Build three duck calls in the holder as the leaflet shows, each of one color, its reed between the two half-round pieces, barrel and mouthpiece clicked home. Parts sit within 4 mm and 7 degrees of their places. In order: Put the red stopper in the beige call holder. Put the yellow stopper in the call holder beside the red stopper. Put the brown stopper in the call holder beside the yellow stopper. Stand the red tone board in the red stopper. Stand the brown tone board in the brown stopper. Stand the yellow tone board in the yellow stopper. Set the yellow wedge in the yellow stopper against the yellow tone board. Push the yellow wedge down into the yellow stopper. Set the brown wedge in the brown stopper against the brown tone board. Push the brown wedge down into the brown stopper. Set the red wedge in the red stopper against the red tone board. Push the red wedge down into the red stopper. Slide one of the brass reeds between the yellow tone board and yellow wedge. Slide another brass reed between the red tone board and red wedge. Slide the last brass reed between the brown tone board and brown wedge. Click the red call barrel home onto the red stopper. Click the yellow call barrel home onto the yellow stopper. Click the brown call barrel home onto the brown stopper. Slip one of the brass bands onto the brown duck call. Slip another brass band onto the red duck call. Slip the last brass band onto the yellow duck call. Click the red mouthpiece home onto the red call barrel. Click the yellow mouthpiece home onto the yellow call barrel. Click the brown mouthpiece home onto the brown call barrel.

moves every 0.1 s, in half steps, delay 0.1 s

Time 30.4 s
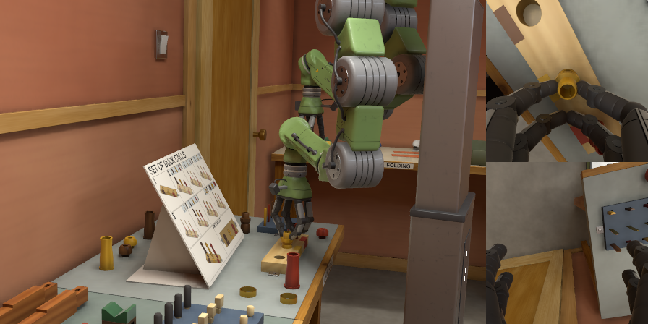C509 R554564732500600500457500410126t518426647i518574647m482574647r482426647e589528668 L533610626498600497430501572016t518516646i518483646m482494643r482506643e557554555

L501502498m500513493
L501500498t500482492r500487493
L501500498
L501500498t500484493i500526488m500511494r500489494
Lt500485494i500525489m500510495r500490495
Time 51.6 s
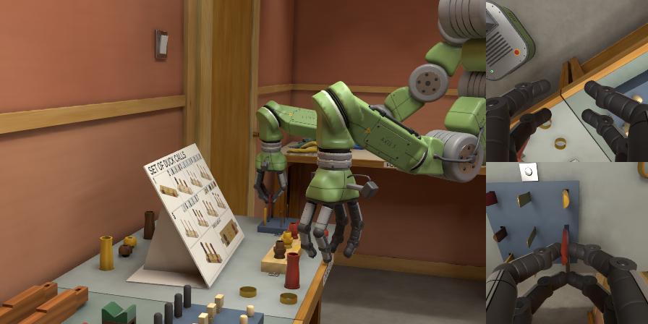C509 R523602698503599514404499527002t519490646i518507646m482506645r482494645e593540662 L539585507500600500423500436036t518526646i518474647m482474647r482526647e603546543

R521454421501500498500
R517462406504500495500
R514468399504502495500
R513470398505502494500
R517476399505500494500
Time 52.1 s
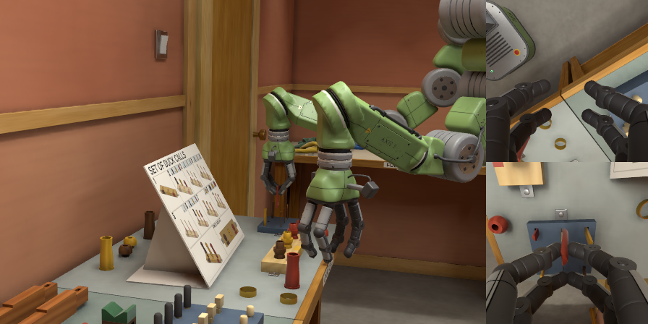C509 R527591676505599516404500527002t519490646i518507646m482506645r482494645e599543653 L540585507500600500423500436036t518526646i518474647m482474647r482526647e603546543

R524482399506500495500
R528494404506502495500
R528502414504502495500
R522516439
R512522467500500497500
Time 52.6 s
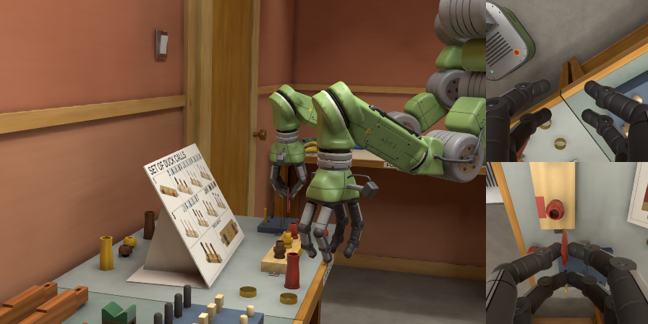C509 R533589651509597521404503528002t519490646i518507646m482506645r482494645e603544643 L540585507500600500423500436036t518526646i518474647m482474647r482526647e603546543

R507518488
hold
hold
hold
hold
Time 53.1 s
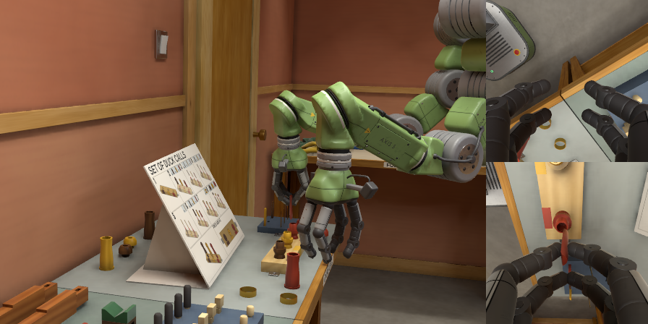C509 R534592648510597521404504528002t519490646i518507646m482506645r482494645e603545642 L539585507500600500423500436036t518526646i518474647m482474647r482526647e603546543

R502498501
hold
hold
hold
hold
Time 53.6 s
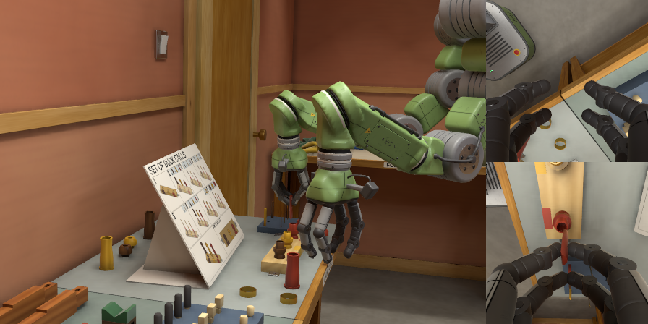C509 R534592648510597521404504528002t519490646i518507646m482506645r482494645e603545642 L539585507500600500423500436036t518526646i518474647m482474647r482526647e603546543

R504504498501506496500
R505508496503512492500
R504510495505508494500
R501508496508502496500
R501506496
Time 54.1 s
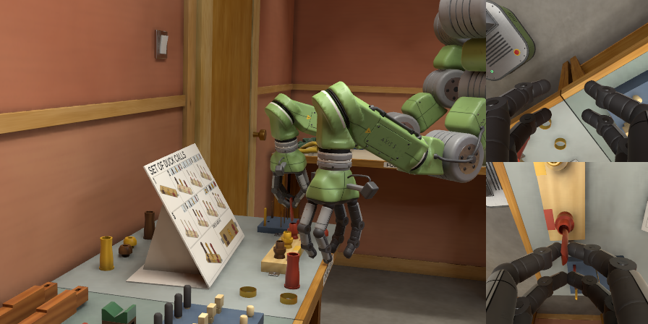C509 R534594648515596523406507533002t519490646i518507646m482506645r482494645e601544641 L539585507500600500423500436036t518526646i518474647m482474647r482526647e603546543

hold
R502502501498500503500
R502504501495500504500
R502504504492500504500
R502504507491500506500
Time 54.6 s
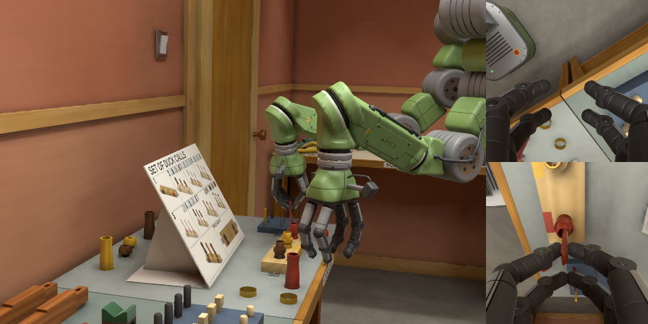C509 R534595647514596523406506533002t519490646i518507646m482506645r482494645e601545641 L539585507500600500423500436036t518526646i518474647m482474647r482526647e603546543

R504506508491502506500
R507508508489502505500
R507512508491500506500
R508516506
R505520504498500503500
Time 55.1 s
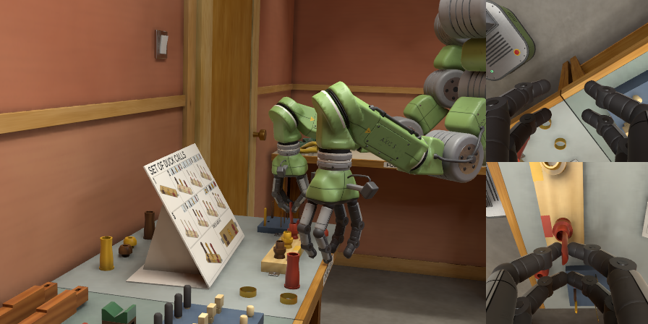C509 R535598649510598515406505533002t519490646i518507646m482506645r482494645e604547643 L539585507500600500423500436036t518526646i518474647m482474647r482526647e603546543

R502518501499500502500
R502510501
hold
hold
Rt500504498i500494497m500495498r500505498
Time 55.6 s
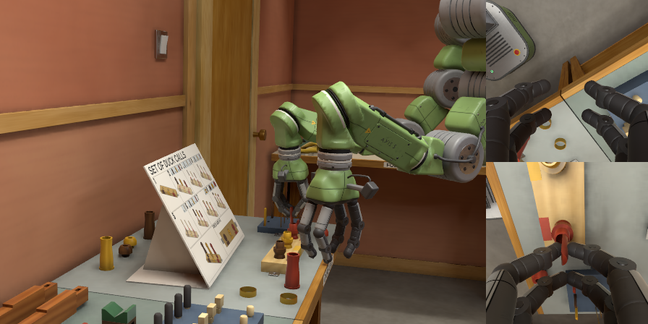C509 R535600649509599514406504533002t519490646i518507646m482506645r482494645e605548643 L539585507500600500423500436036t518526646i518474647m482474647r482526647e603546543

Rt500499500i500499500m500499500r500501500
Ri500501500m500501500r500499500
Rt500499500i500502500m500502500r500498500
Rt500498500i500502500m500502500r500498500
Rt500497500i500503500m500503500r500497500
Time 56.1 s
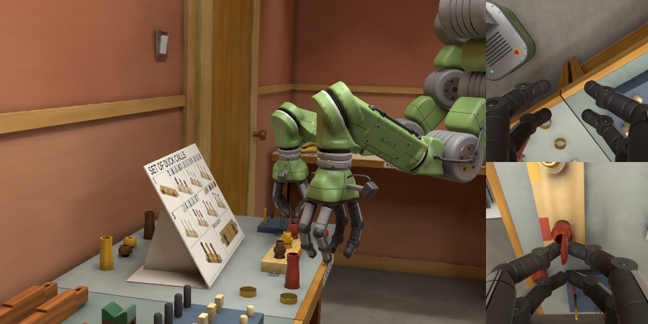C509 R535601649509599514406504533006t519487646i518509646m482508645r482492645e605548643 L539585507500600500423500436036t518526646i518474647m482474647r482526647e603546543

Rt500494500i500508500m500507501r500493501
Rt500496500m500508501r500492501
Ri500506500m500507501r500493501
hold
hold
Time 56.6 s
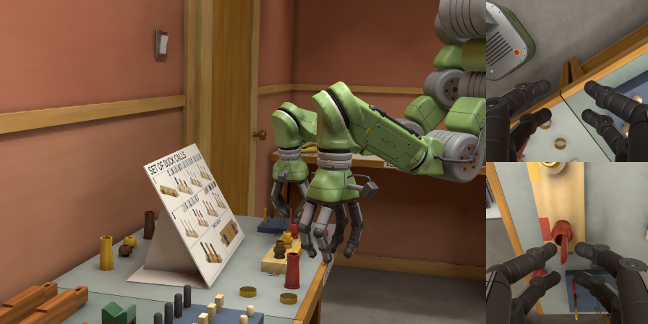C509 R535601649509599514406504533019t519482646i518517646m482516646r482484646e605548643 L539585507500600500423500436036t518526646i518474647m482474647r482526647e603546543

R503496500m500501500r500499500
R503482500
R502460501m500501500
R500446507498490499500
R498446513495474496500
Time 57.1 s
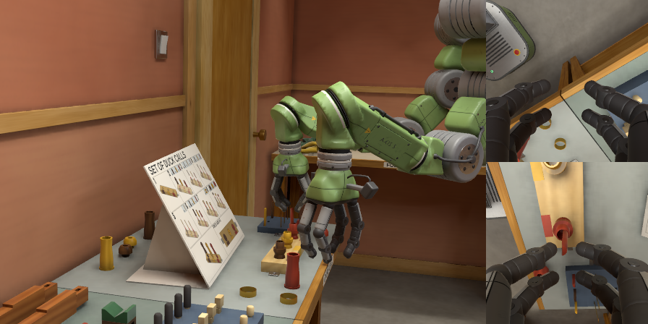C509 R535595649509599514405504532020t519482646i518518646m482518646r482483646e605547643 L539585507500600500423500436036t518526646i518474647m482474647r482526647e603546543

R493452527492456497500
R487458542491440496500
R482468551489430495500
R481474553488428496500
R484478553488428496500
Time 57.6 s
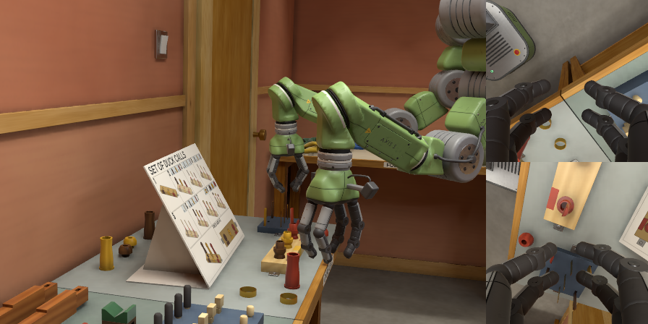C509 R531585658507599510402509484020t519482646i518518646m482518646r482483646e602542646 L539585507500600500423500436036t518526646i518474647m482474647r482526647e603546543

R485482551490426497500
R488484551491426499500
R492484549490426500500
R496484546492426501500
R499488549492426501500
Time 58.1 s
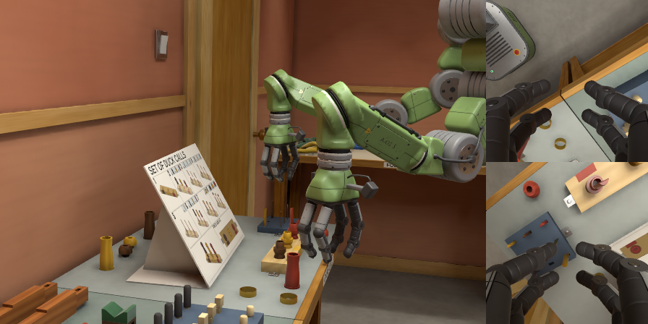C509 R527580671504600503433506426020t519482646i518518646m482518646r482483646e598536653 L539585507500600500423500436036t518526646i518474647m482474647r482526647e603546543

R502490548492428501500
R503492550492428504500
R505498548492426504500e503474522 Le498502499
R506506546494426505500
R501510546494426505500
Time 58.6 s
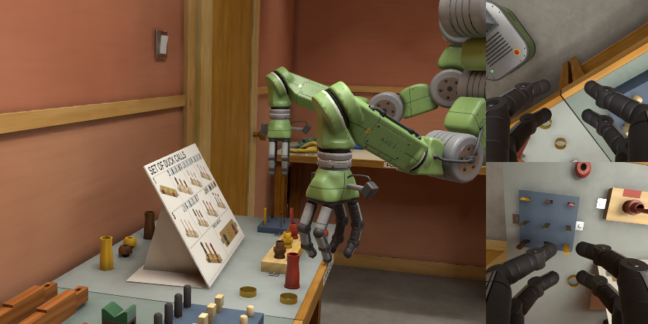C509 R527579682502600498487498401020t519482646i518518646m482518646r482483646e598531659 L539585507500600500423500436036t518526646i518474647m482474647r482526647e603546543

R500518544495426506500
R495520544494428508500
R495528544494428508500
R494530542496428509500
R492536539496428512500
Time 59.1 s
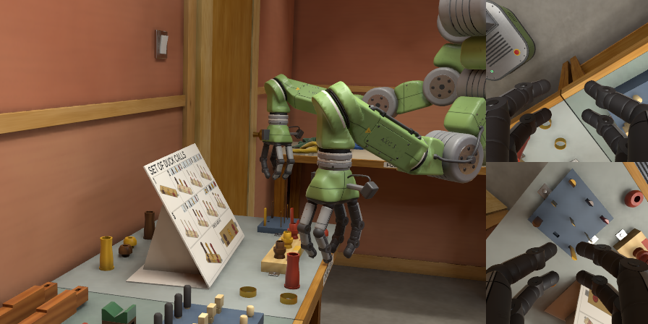C509 R526585695499600492557494418020t519482646i518518646m482518646r482482646e596528665 L539585507500600500423500436036t518526646i518474647m482474647r482526647e603546543

R491542536496428512500
R494550532497430510500
R495550524499440512500
R497544515499454509500
R501530506500472507500
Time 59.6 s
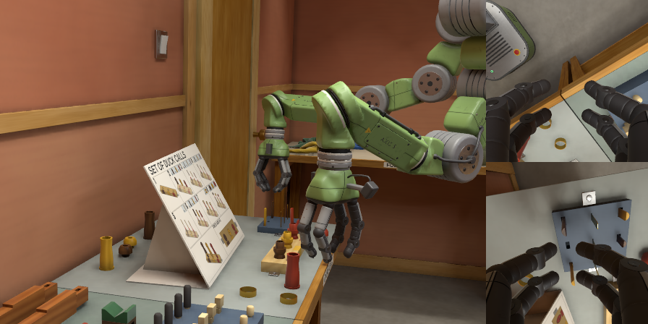C509 R523597703497599487594498465020t519482646i518518646m482518646r482482646e592527672 L539585507500600500423500436036t518526646i518474647m482474647r482526647e603546543

hold
hold
R501496498500500500500
hold
hold
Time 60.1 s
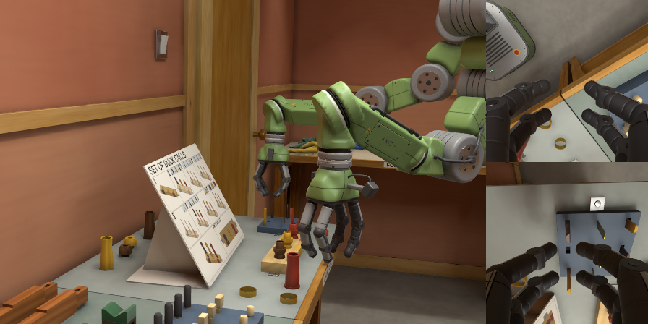C509 R523600703496599486596500473020t519482646i518518646m482518646r482482646e592528673 L540585507500600500423500436036t518526646i518474647m482474647r482526647e603546543

R504514501
R506528502
R507536500
R503538500502500501500
R503534500
